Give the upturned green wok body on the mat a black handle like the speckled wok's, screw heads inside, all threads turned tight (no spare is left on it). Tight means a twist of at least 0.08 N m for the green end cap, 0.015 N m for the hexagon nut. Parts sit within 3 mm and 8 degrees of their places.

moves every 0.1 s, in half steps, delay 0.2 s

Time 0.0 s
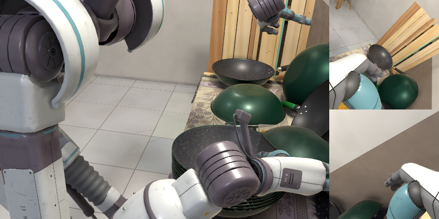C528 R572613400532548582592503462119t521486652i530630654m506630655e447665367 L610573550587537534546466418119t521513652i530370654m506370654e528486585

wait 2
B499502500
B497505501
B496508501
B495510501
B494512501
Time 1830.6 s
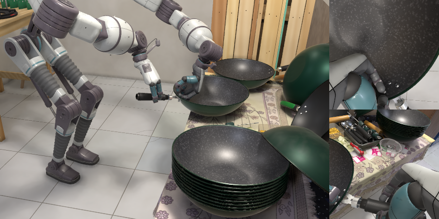C528 R495669611517595527531520407022t522537653i530577654m506581655e415566538 L518675626411539475469410470000t524456633i527427635m509446593e509602733

R509502504
R509502504
R509502502e511496506
R509502502 Li499499502
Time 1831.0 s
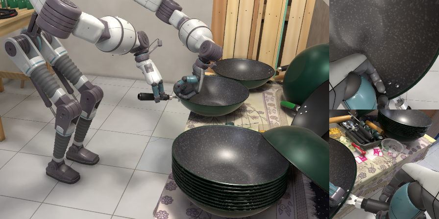C528 R497669612517595527531520407022t522537653i530577654m506581655e417567539 L518675626411539475469410470000t524456633i527427635m509446593e509602733

R507502503
R507502503
R505500503
R500500500 L500500500
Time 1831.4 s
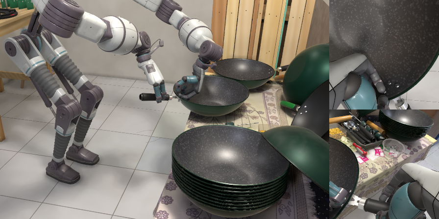C528 R499670612517595527531520407022t522537653i530577654m506581655e419566540 L518675626411539475469410470000t524456633i527427636m509446593e509602733

hold
hold
Li499498500
Li500498500
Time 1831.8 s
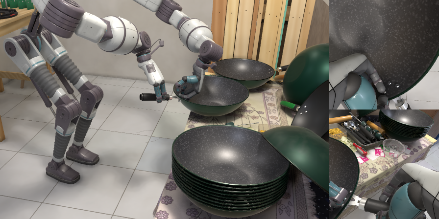C528 R499670612517595527531520407022t522537653i530577654m506581655e419566539 L518675626411539475469410470000t524456633i527426636m509446593e509602733

hold
Rt502522493i500486495
Rt501511497i500493498m500496498 L502498500
Rt500499500i499500500m500500501 L504496501
Ri500501500m500501500 L507494503i500501500
Ri500501500 L509492504
Rt500500499i500501500m500501499 L509492504
Rt500499500i500502500m500502500 L509492502
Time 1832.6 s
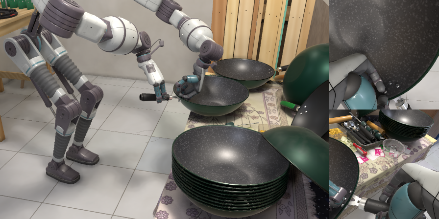C528 R499670612517595527531520407025t521535653i530579655m506582655e419566539 L519674626411539475469410470000t524456633i527426636m509446593e509601733

Rt500495500i500506500m500505500 L509494502
Rt500491500i500512500m500508500 L509494502
Rt500491500i500511500m500508499 L507494503
Ri500507500m500504499
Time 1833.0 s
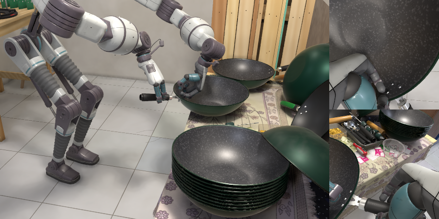C528 R499670612517595527531520407035t521530653i530585655m506587655e419566540 L521672627411539475469410470000t524456633i527427636m509446593e510601733

Ri500502500
hold
hold
R497486496 L506476509
R492464491 L519436523
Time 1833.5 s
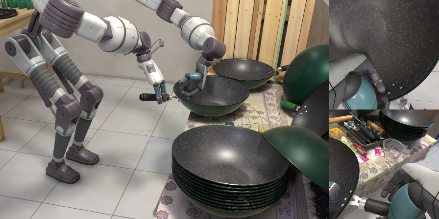C528 R499670612517595527531520407046t521525653i530591655m506591654e419566540 L522672627411539475469410470000t524456633i527427636m509446593e510600733

R495452483 L529408533
R504456477 L530404537e522454538
R511464471502500502500 L525412534500500498500e520454539
R518468468503500504500 L518424529498502492500
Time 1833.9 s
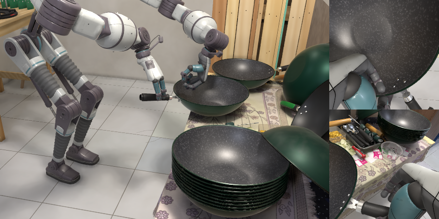C528 R498662610517595526531520407046t521525653i530591655m506591654e415562536 L526658632412539475469410470000t524456633i527427636m509446593e514593741

R523474463505502507500 L507442523497504484500
R527480460505500507500 L494458520497506474500
R533482459505500507500 L483468516495508466500
R534482456505500505500e495478495 L480472514493508465500
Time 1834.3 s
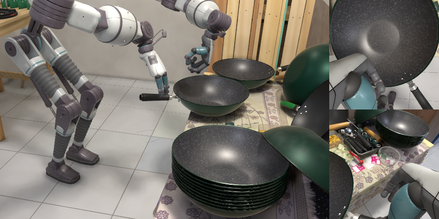C528 R502656602514595529530524408046t521525653i530591655m506591654e412557534 L529643638415547475460413472000t524456633i527427636m509446593e516586751

R536486458505500505500e497480496 L480476512491508467500
R539488460505500507500e502486500 L480478512489508467500
R542490463505500507500e509488502 L480478510489510467500
R542492467505500505500e513492505 L479480508489510467500
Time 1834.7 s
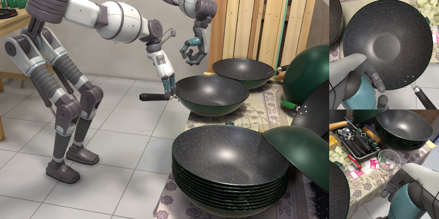C528 R511652592509594534529530409046t521525653i530591655m506591654e412553534 L525637641431569477434428481000t524456633i527427636m509446593e516582762

R545492473505500503500e518494509 L479480508487510468500
R550492476503500504500 L477482507486512470500
R553496481503500504500 L477486507486512470500
R554498485503500504500 L478486504486512470500e491492536
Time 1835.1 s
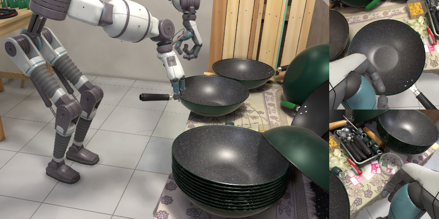C528 R520651586506593537528534410046t521525653i530591655m506591654e416551536 L521634643448582475417445493000t524456633i527427636m509446593e514580771

R555500487503500504500 L478486502486514470500
R556500485503500504500 L478486500486514470500
R556500487502500502500 L475490499484516471500
R555500489502500502500 L475492499484516471500
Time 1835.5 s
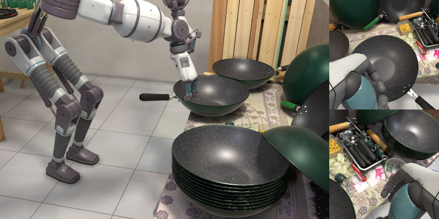C528 R532651583502592540527538411046t521525653i530591655m506591654e424553540 L517631643465589470406466507000t524456633i527427636m509446593e512579778

R555500489503500504500 L475494497484516473500
R557500491503500504500 L475494495484516473500e485508525
R558500493502500502500 L474496493484516473500e484512530
R556500493502500502500 L476498493482516473500e481516528
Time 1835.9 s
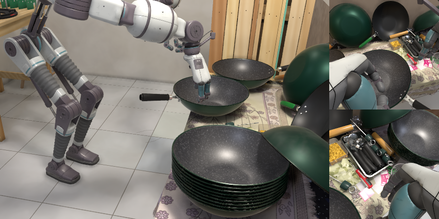C528 R543651581500591542526541412046t521525653i530591655m506591654e433555546 L513629643479591464403485520000t524456633i527427636m509446593e509581784

R556500495502500502500 L476498491482518473500e479518527
R557500499502500502500 L473500489484518473500e480520522
R559500500 L473500489484518473500
R557504501500500502500 L475502489484518473500
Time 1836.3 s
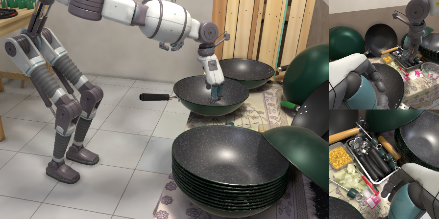C528 R557651579498589545525544414046t521525653i530591655m506591654e442557555 L508628640495589454407512534000t524456633i527427636m509446593e505585789

R557502501500502502500 L475502487484520473500
R557500501500502502500 L475504485484520473500
R558500503502500502500 L474506483484520473500e479528516
R558500503 L474506481484520473500e480526512
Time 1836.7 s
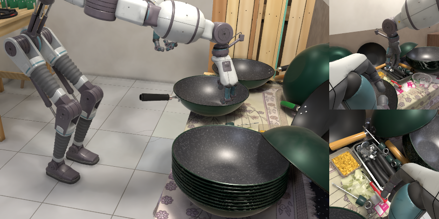C528 R568651579496589546524545414046t521525653i530591655m506591654e453560567 L504628637504584446416532543000t524456633i527427636m509446593e500590793

R543502502500500500500 L474506481485520475500e480528510
L474506481485520475500e477530509
R502500500 L474508481486520472500e477532507
L473506477486520472500e478534504
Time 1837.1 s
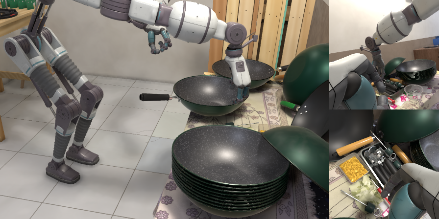C528 R578652580494588547524547415046t521525653i530591655m506591654e461563580 L498629632512575435434555551000t524456633i527427636m509446593e496596795

L473508477486520472500e478536500
L475508478486522472500
R502500500 L483506485490516480500
hold
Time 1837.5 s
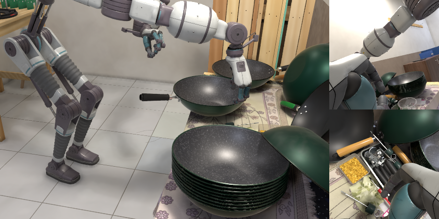C528 R578652580495588547524546415046t521525653i530591655m506591654e461562579 L492630627517566427453571553000t524456633i527427636m509446593e491603795

L498500498
L500500500
hold
Lt500501502i499498503m499500501
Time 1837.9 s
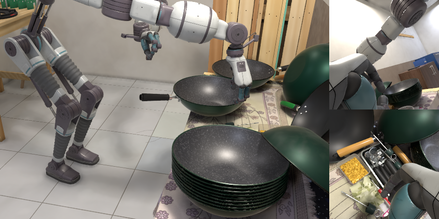C528 R578652580495588547524546415046t521525653i530591655m506591654e461563579 L491631626517563424460575553000t524456633i527427636m509446593e490605795

Lt500511511i498485513m499498516
Lt500533520i498465519m498481543
Lt500546518i503452514m497443557
Lt499540509i505461504m497429544
Lt498528499i505482499m499443519
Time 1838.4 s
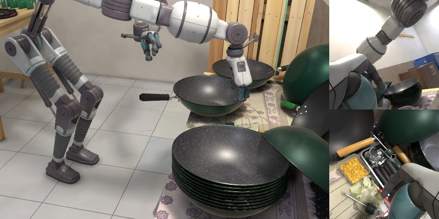C528 R578652580495588547524546415046t521525653i530591655m506591654e461563579 L491631626517563424460575553055t524485653i525393656m507429636e490605795

Lt498514497i502492498m500472502
Li501496499m501490499
hold
hold
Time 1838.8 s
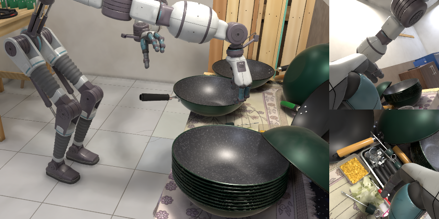C528 R578652580495588547524546415046t521525653i530591655m506591654e461563579 L491631626517563424460575553119t522513652i530371654m505371655e490605795

hold
R500510500e502508500 L500510500e471540506
R498528500500500502500e501526496 L498524500e439588512
R496544503e500544492 L496540501e426614509
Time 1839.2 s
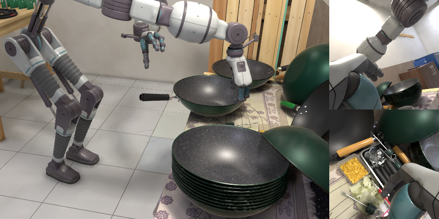C528 R578653579495588547524546415046t521525653i530591655m506591654e461563579 L491632626517563424460575553119t522514652i530370653m506369654e488608795

R500552500e500550492 L500548500500500500500e424618505
R502558498e501554494 L502556500e420616500
R500552500e500552490 L500550500e438596498
R500544502e500546488 L500544500e454580495
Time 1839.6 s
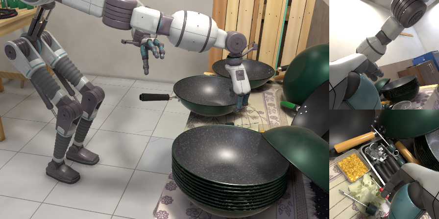C528 R578665580494588547523547415046t521525653i530591655m506591654e462574578 L490644626516564424460574554119t522514652i530370653m506370654e472632797

R500540500e500542488 L500542500e460574494
R500542500e500544488 L500542498e462572493
R502538500e499542486 L502538498e464568493
R502536500e499540486 L500536498e465568491
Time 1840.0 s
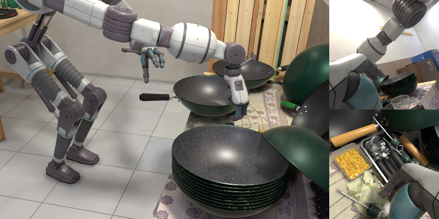C528 R578673580494588547523547415046t521525653i530591655m506591654e461584576 L490652626516563424460574554119t522514652i530370653m506369654e463649796

R500530500e498538482 L500532500e468566492
R500516500e496530480 L500520500498500498500e472558491
R502502498 Le476536493
R502496500 L500498500
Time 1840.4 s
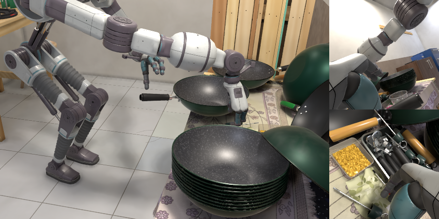C528 R578680580495588547523546415046t521525653i530591655m506591654e461592572 L491658626516563424460575553119t522514652i530370653m506369654e457662794

R500496500500500498500
R498504502
hold
hold
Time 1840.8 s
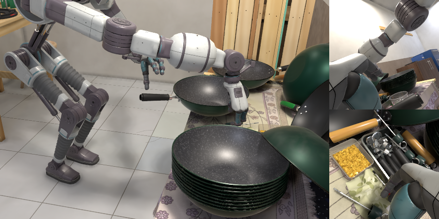C528 R578679580495589546524546415046t521525653i530591655m506591654e461592571 L490658626517563424460575553119t522514652i530370653m506369654e455664793

hold
R501516504498502502500t500503500i500497500m500498500
R502532510495502503500t500505500m500499500
R501542514493502504500t500501500i500499500
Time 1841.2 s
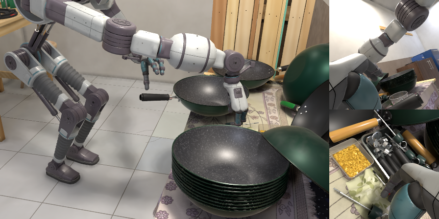C528 R578681580495589546523546414044t521526653i530590655m506590654e461592572 L490658626517563424460575553119t522514652i530370653m506369654e455664793

R500540512493502504500t500503500i500498500m500499500
R498538513t500499500i500499500
R499534515i500499500
R500522508i500501500
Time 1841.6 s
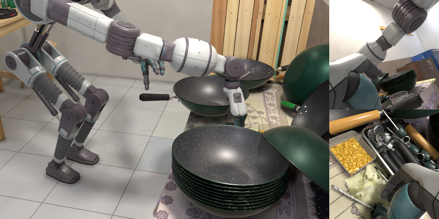C528 R578689583493590542521543412040t521528653i530588655m506589654e464596578 L491658626517563424460575553119t522514652i530370653m506369654e455664793

hold
hold
Rm500502501
hold
